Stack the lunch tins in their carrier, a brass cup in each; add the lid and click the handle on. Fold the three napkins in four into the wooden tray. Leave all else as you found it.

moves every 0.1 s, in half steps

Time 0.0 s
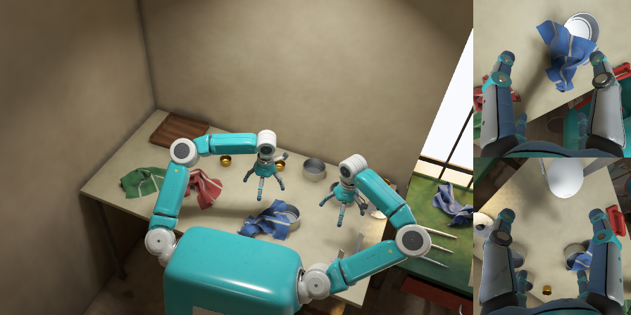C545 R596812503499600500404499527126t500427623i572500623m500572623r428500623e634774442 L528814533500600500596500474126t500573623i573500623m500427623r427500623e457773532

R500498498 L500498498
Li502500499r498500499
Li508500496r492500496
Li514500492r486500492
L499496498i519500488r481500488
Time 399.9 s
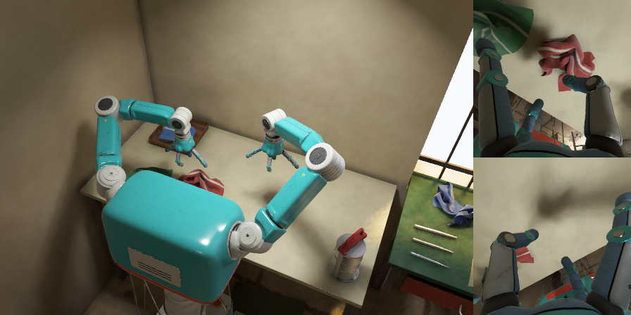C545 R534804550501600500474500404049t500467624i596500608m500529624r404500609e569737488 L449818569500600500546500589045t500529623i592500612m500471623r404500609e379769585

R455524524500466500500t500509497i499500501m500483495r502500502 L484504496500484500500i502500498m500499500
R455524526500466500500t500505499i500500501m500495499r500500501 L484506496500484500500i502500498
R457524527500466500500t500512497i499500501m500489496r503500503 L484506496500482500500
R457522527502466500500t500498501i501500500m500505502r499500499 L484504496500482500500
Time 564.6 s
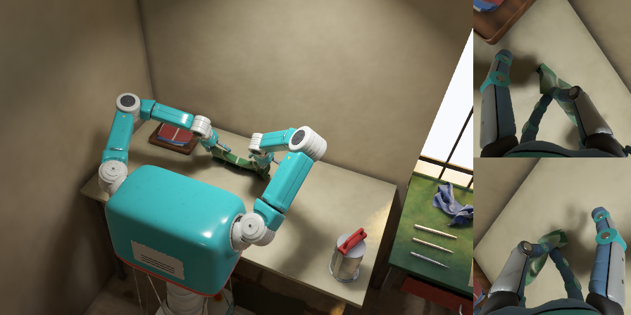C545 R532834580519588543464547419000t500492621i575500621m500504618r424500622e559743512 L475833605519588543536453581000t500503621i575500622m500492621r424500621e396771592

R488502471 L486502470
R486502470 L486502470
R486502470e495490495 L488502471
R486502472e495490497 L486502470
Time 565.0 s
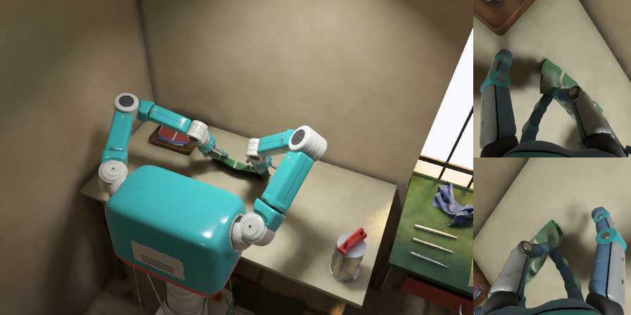C545 R530835574519588543464547419000t500492621i575500621m500504618r424500622e559741511 L473835599519588543536453581000t500503621i575500622m500492621r424500621e394772592

R488502473e497494497 L486502472
R488504473 L488504473
R488510473 L488510473
R489514475 L489514475
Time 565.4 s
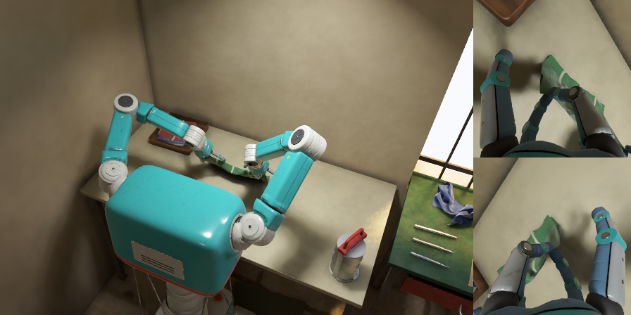C545 R527837569519588543464547419000t500492621i575500621m500504618r424500622e559741511 L470837594519588543536453581000t500503621i575500622m500492621r424500621e393772592

R491516477 L491518477498500501500
R490518479498500501500 L492518480
R492520482 L492520482
R492522482 L490522479e501508502
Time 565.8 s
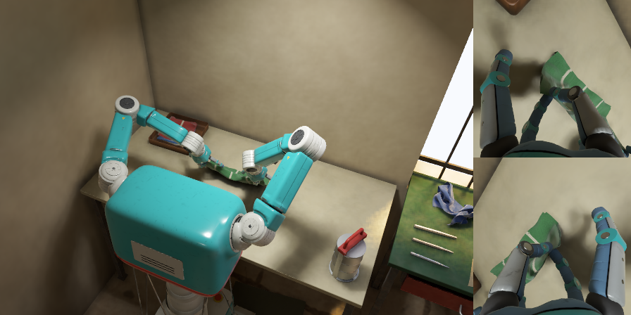C545 R525842564519589542464546419000t500492621i575500621m500504619r424500622e559743512 L468842589518589542536454581000t500503621i575500622m500492621r424500621e394775593

R492522480 L490520479498500500500
R492520480 L492518480498500501500
R492520482498500501500e495512511 L492522482
R492520482e495512511 L492522482
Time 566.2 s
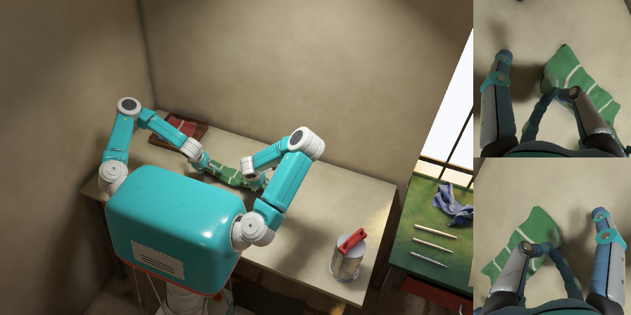C545 R524847561518589541463545418000t500492621i575500621m500504619r424500622e559746515 L466847586518589541536455582000t500503621i575500622m500492621r424500621e395777593

R490522479e497516512 L490520479498500500500
R492522480e495518513 L492520480
R492520482498500500500e499518512 L492522482
R492520482e499518512 L492520482500500502500
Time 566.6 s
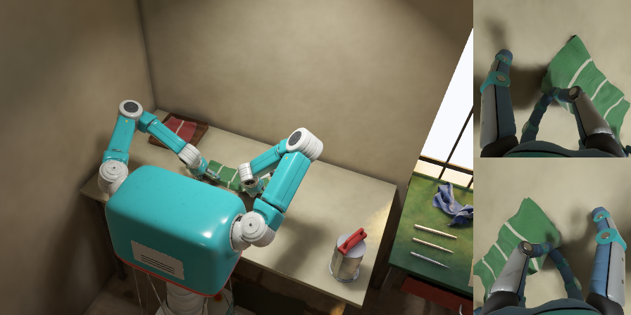C545 R522852557518590540463544418000t500492621i575500621m500504619r424500622e558749517 L465852582518590540536456582000t500503621i575500622m500492621r424500621e395781593

R492522480498500501500e499520512 L490520481498500501500
R492520482e502518511 L492520482
R493518484e500518510 L492520482
R493516484e498516510 L493516484
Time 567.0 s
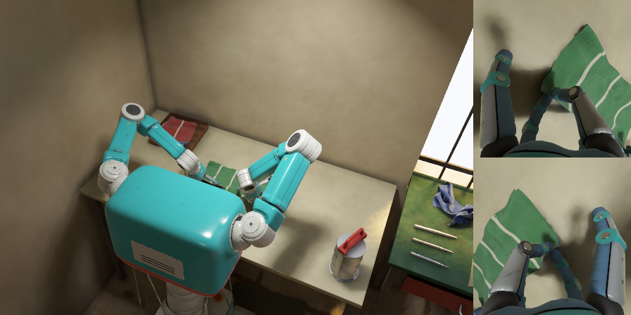C545 R520857553518590539463543418000t500492621i575500621m500504619r424500622e558753520 L463857578517590539537457583000t500503621i575500622m500492621r424500621e396784593

R494510488 L494510488
R496506491 L496506491
L499502496498500501500
hold
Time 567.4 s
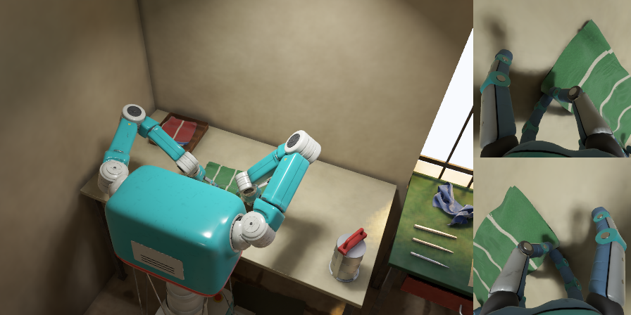C545 R520859551518590539463543418000t500492621i575500621m500504619r424500622e557755521 L462858577517591538537458583000t500503621i575500622m500492621r424500621e397786594

L500496500500500500500
hold
Lt500484488
Rt500511492i505500498m500487491r495500498 Lt500491493i505500497m500517488r495500498
Rt500498498i513500493m500503500r486500492 Lt500506500i513500493m500501498r488500494
Rt500489501i517500490m500515504r485500491 Lt500516502i516500491m500489502r483500490
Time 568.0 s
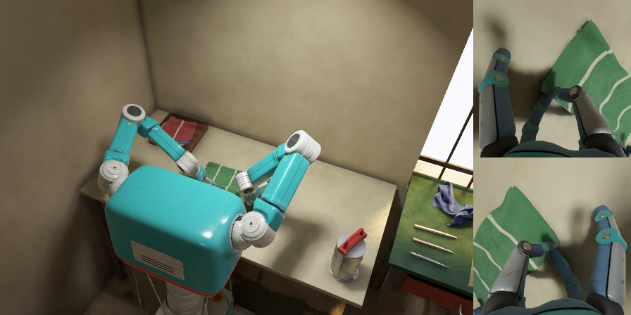C545 R520858552518590539463543418000t500491621i580500620m500503618r419500620e557755521 L462858577517591538537458583000t500505620i580500620m500492620r419500620e397786593

Rt500488502i514500491m500518505r484500489 Lt500517503m500486503r486500490
Ri510500492 Li509500493r490500492
Rt500496501i506500495m500507502 Lt500504501i506500495m500494502
hold
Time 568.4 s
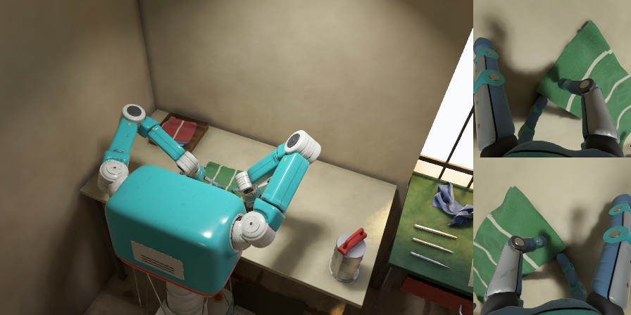C545 R520858552518590539463543418027t500479623i595500610m500520623r404500609e557755521 L462858577517591539537458583028t500521623i594500611m500480623r405500609e397786593

hold
Li501500499
hold
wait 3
R497488495 L497488493
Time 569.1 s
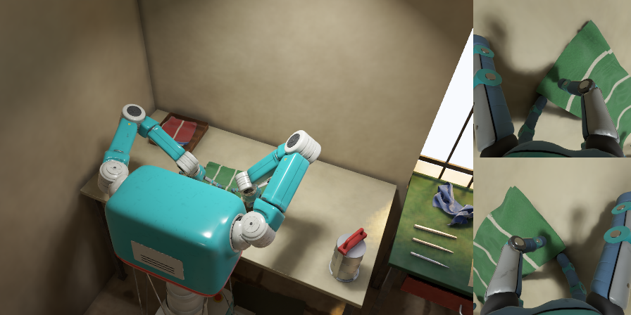C545 R520858551518590539463543418027t500479623i597500608m500520623r404500609e557755521 L462858577517591538537458583028t500520623i596500609m500479623r404500609e397786593

R496478491 L496478491
R495468485 L493468486
R494462482 L494460482
R496456483498500501500e499460477 L495456485500504502500
